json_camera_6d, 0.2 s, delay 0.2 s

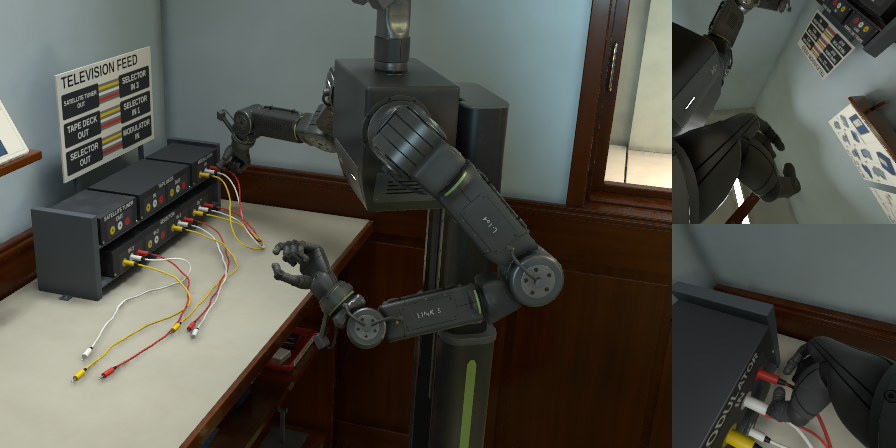R -317 -144 2451, -64 76 14, 27 5 96, 11, tips 14 23 90, 14 56 92, 6 37 63, -8 34 56, -17 32 50. L -109 56 1524, -88 -33 -35, 0 73 -69, 11, tips 14 -23 91, 14 -56 92, 6 -37 63, -8 -34 56, -18 -33 50. Base. Camera 892, 3 -93 -36
{"right": {"position": [-0.317, -0.144, 2.451], "rotation": [-0.720, -0.652, 0.238, 0.269, 0.053, 0.962], "gripper": 0.011, "thumb": [0.014, 0.023, 0.090], "index": [0.014, 0.056, 0.092], "middle": [0.006, 0.037, 0.063], "ring": [-0.008, 0.034, 0.056], "little": [-0.017, 0.032, 0.050]}, "left": {"position": [-0.109, 0.056, 1.524], "rotation": [-0.483, 0.602, 0.636, 0.003, 0.727, -0.686], "gripper": 0.011, "thumb": [0.014, -0.023, 0.091], "index": [0.014, -0.056, 0.092], "middle": [0.006, -0.037, 0.063], "ring": [-0.008, -0.034, 0.056], "little": [-0.018, -0.033, 0.050]}, "base": [0.000, 0.000, 0.000]}

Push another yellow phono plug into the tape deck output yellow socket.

{"right": {"position": [-0.285, -0.183, 2.437], "rotation": [-0.720, -0.652, 0.238, 0.269, 0.054, 0.962], "gripper": 0.011, "thumb": [0.014, 0.023, 0.091], "index": [0.014, 0.056, 0.092], "middle": [0.006, 0.037, 0.062], "ring": [-0.008, 0.034, 0.056], "little": [-0.017, 0.032, 0.050]}, "left": {"position": [-0.109, 0.056, 1.524], "rotation": [-0.484, 0.600, 0.636, 0.002, 0.728, -0.685], "gripper": 0.011, "thumb": [0.014, -0.022, 0.091], "index": [0.014, -0.055, 0.092], "middle": [0.006, -0.037, 0.063], "ring": [-0.009, -0.034, 0.055], "little": [-0.017, -0.033, 0.050]}, "base": [0.000, 0.000, 0.000]}
